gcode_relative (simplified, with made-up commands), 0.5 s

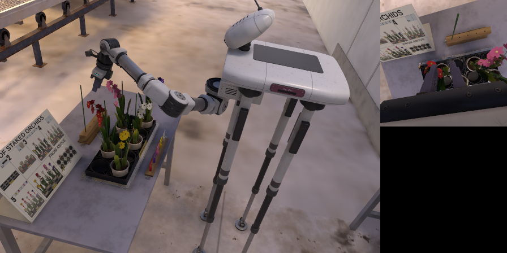R 788 176 388, 33 0 -94, 0 -100 0, 26. Base. Camera 228 1251 1107, 8 -79 -61, -97 -19 13

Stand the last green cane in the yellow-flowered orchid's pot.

G91 G1 X82.3 Y-50.1 Z-6.9
